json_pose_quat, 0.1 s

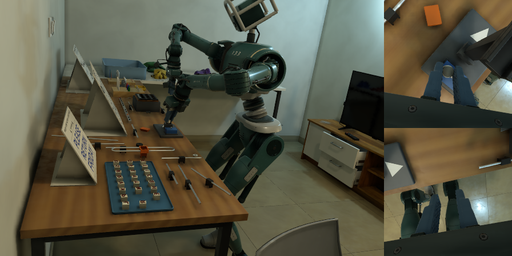R 348 -161 156, 0 -1 -100, -1 -100 1, 25. L 411 74 83, 20 -39 -90, -88 -47 1, 17. Base. Camera 798 1496 509, -32 -90 -30, -95 30 11
{"right": {"position": [0.348, -0.161, 0.156], "rotation": [0.006, 1.000, -0.004, 0.000], "gripper": 0.025}, "left": {"position": [0.411, 0.074, 0.083], "rotation": [0.118, 0.837, -0.499, 0.191], "gripper": 0.017}, "base": [0.000, 0.000, 0.000]}

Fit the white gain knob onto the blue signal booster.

{"right": {"position": [0.349, -0.161, 0.157]}, "left": {"position": [0.395, 0.069, 0.080], "rotation": [0.120, 0.837, -0.500, 0.187], "gripper": 0.000}}
